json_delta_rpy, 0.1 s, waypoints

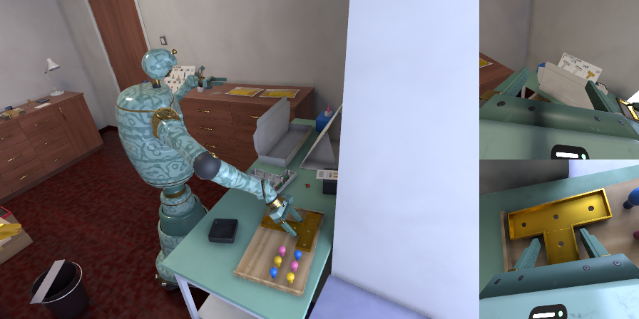R 455 -576 28, 45 -41 -79, -67 -74 0, 78. L 462 409 397, 90 -44 -7, -44 -90 7, 110. Base. Camera 81 -1339 882, 20 83 -52, 95 -30 -13

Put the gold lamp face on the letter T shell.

{"right": {"position": {"x": -0.3, "y": 0.2, "z": 0.9}, "rotation": {"roll": -0.2, "pitch": 0.4, "yaw": 0.4}, "grip": 0.35}, "left": {"position": {"x": 0.0, "y": 0.2, "z": -0.2}, "rotation": {"roll": 0.0, "pitch": -0.1, "yaw": 0.1}}, "base": {"forward": 0.0, "left": -0.1, "turn_left": 0.0}}
